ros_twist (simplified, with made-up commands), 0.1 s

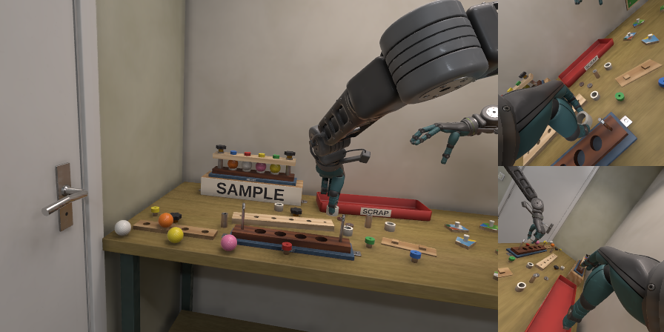R 355 -262 1097, 38 32 -87, 67 55 50, 96, tips 15 -12 123, 21 106 124, 4 106 125, -13 107 122. L 464 196 975, -1 0 -100, -35 94 0, 13, tips 15 -28 124, 16 -67 125, 6 -45 62, -10 -44 55. Base. Camera 85 999 1263, 63 -75 -22, -76 -65 6

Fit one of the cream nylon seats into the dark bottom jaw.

right_twist: {linear: {x: 0.000, y: 0.000, z: 0.000}, angular: {x: 0.00, y: 0.00, z: 0.00}}
right_gripper: {position: 0.096}
right_thumb: {thumb_x: 0.000, thumb_y: 0.000, thumb_z: 0.000}
right_index: {index_x: 0.000, index_y: 0.000, index_z: 0.000}
right_middle: {middle_x: 0.000, middle_y: 0.000, middle_z: 0.000}
right_ring: {ring_x: 0.000, ring_y: 0.000, ring_z: 0.000}
left_twist: {linear: {x: 0.018, y: 0.066, z: -0.126}, angular: {x: 0.00, y: 0.00, z: 0.00}}
left_gripper: {position: 0.000}
left_thumb: {thumb_x: 0.000, thumb_y: 0.000, thumb_z: 0.000}
left_index: {index_x: 0.000, index_y: 0.000, index_z: 0.000}
left_middle: {middle_x: 0.000, middle_y: 0.000, middle_z: 0.000}
left_ring: {ring_x: 0.000, ring_y: 0.000, ring_z: 0.000}
cmd_vel: {linear: {x: 0.000, y: 0.000}, angular: {z: 0.00}}
